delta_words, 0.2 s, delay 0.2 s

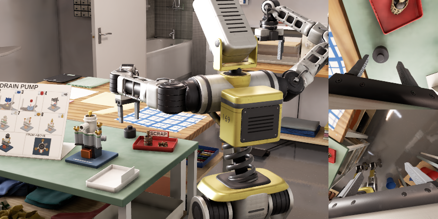R 434 345 2010, 0 100 0, 93 0 38, 110. L -152 616 2021, 0 100 -1, -76 0 -65, 74. Base. Camera 704, 0 27 96, 100 0 0

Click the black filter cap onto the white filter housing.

R right 0 L right 2 down 11 away 9 tipaway 0 B500500500
